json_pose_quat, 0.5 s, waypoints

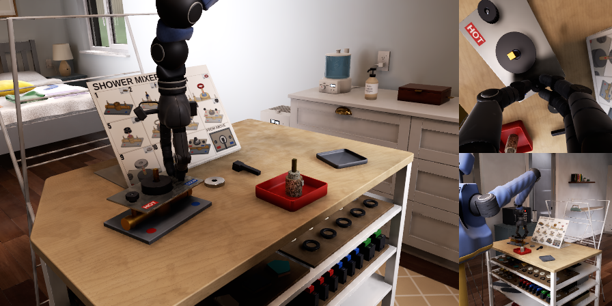R 779 43 89, 3 -2 -100, 78 -63 3, 12, tips 0 -18 176, 15 16 178, -15 17 178. Camera 233 694 420, 50 -80 -33, -85 -52 -4
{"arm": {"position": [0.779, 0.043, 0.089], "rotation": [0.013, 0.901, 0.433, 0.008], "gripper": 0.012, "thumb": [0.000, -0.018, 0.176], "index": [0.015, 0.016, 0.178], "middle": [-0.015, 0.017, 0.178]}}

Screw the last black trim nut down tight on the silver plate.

{"arm": {"position": [0.781, 0.043, 0.089], "rotation": [0.013, 0.999, -0.052, 0.001], "gripper": 0.000, "thumb": [0.000, 0.000, 0.169], "index": [0.015, 0.003, 0.172], "middle": [-0.015, 0.004, 0.173]}}
